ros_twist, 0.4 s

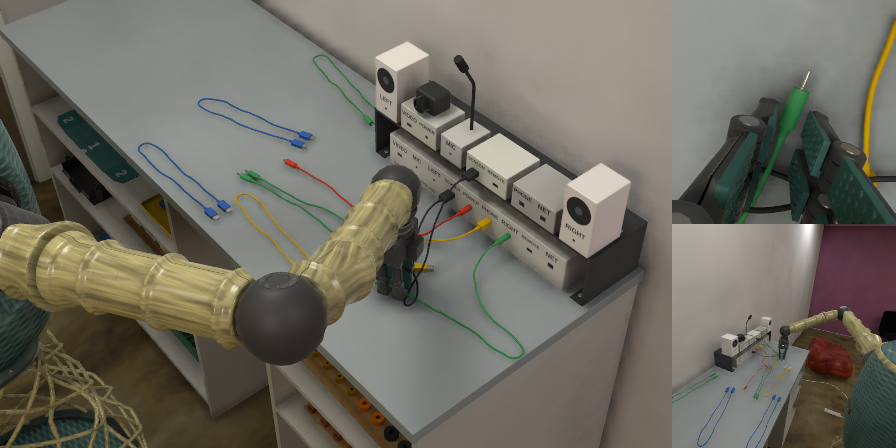R 642 -483 869, 0 2 -100, 94 35 1, 20. Base. Camera -214 -1402 2202, 45 57 -68, 76 -65 -4

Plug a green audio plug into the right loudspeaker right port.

twist: {linear: {x: 0.002, y: -0.007, z: -0.001}, angular: {x: 0.06, y: 0.03, z: 0.00}}
gripper: {position: 0.020}
cmd_vel: {linear: {x: 0.000, y: 0.000}, angular: {z: 0.000}}
